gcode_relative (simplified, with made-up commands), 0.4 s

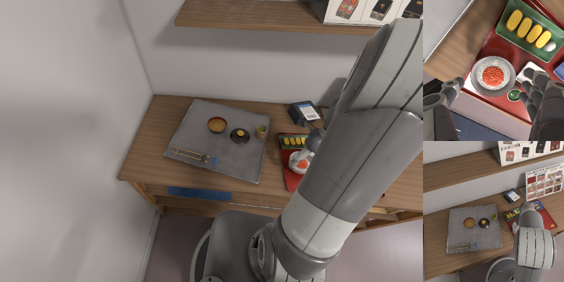R 459 -163 101, 0 0 -100, 60 -80 0, 124, tips 0 -75 176, 30 72 178, 0 73 178, -30 72 178. Base. Camera 11 170 766, 56 11 -82, 19 -98 0

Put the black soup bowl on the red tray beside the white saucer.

G91 G1 X7.8 Y21.4 Z28.4 A0.0 B0.0 C0.0 S128.2
M100 (thumb) 0.0 -1.4 0.0
M100 (index) 0.0 2.6 0.1
M100 (middle) 0.0 2.3 0.0
M100 (ring) 0.0 1.6 0.1
